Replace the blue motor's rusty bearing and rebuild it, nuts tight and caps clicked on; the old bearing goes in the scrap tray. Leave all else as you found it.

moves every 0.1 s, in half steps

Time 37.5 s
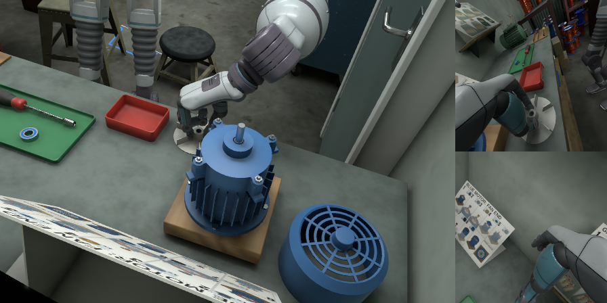C547 R408568360500600501496501400119t521486652i530630654m506630655e309550432 L505652401500600500599500510007t522461653i524423655m509445579e571601504

hold
L500502500
L500504500
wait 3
L500504500t501491498i501509498
Lt499500500i500501500
Lt500501500i500499500
hold
Lt500501500i500499500
hold
Lt500505500i499495500m500500501
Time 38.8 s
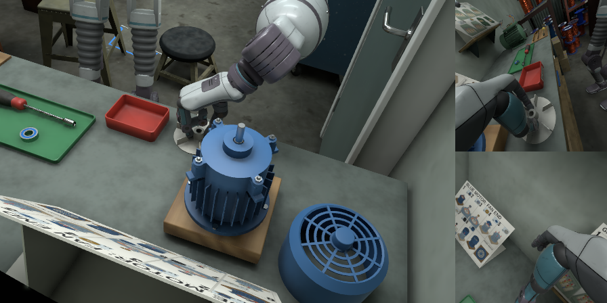C547 R408568360500600501496501400119t521486652i530630654m506630655e309550432 L505652401500600500599500510010t522464653i524422655m509445579e571601504

Lt500508500i498491500m500501506
Lt500507500i498490500m500502509
Lt500505500i499491500m500502509
Li499494500m500500506
Lm500498504
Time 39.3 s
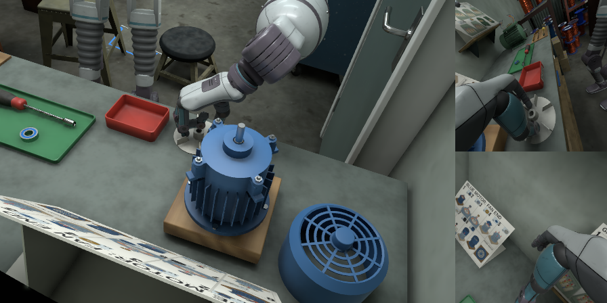C547 R408568360500600501496501400119t521486652i530630654m506630655e309550432 L505652401500600500599500510022t521471653i522411654m509447589e571601504

Lt500496500i500502500m500499504
Lt501489498i502510498m500500499
Lt501482496i502517497m500500496
Lt501484496i502516497m500500496
Lt499509502i499494502m500500503
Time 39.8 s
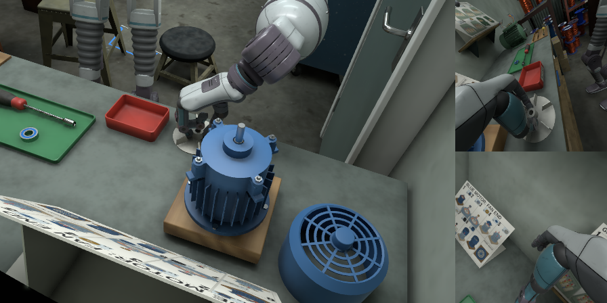C547 R408568360500600501496501400119t521486652i530630654m506630655e309550432 L505652401500600500599500510007t522460651i523421653m509446588e571602504

Lt499512502i499492502m500501504
Lt499513502i498491502
L500492500t500505501i499493501m500500502
L500474500t501500500
L499460498i500499500
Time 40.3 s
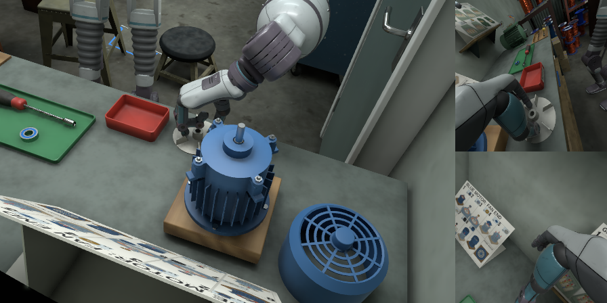C547 R408568360500600501496501400119t521486652i530630654m506630655e309550432 L505650401500600500599500511023t521472653i522411655m509446592e572601504

L500456500t500498500i500503500
L500468500
L500484500
hold
hold
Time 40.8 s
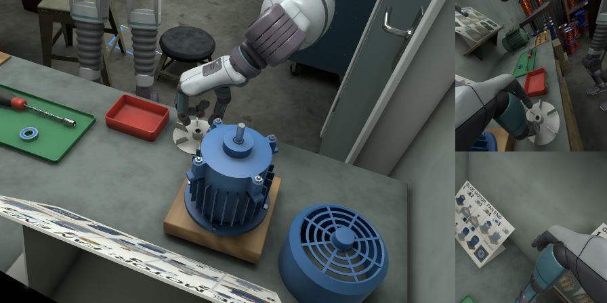C547 R408568360500600501496501400119t521486652i530630654m506630655e309550432 L505643402500600500599500510020t521470653i522413655m509446593e574598503

hold
Lt500501500i500498500
Lt500510502i499488502
Lt500522502i499477501
Lt500535500i499465498
Lt500533497i500473497
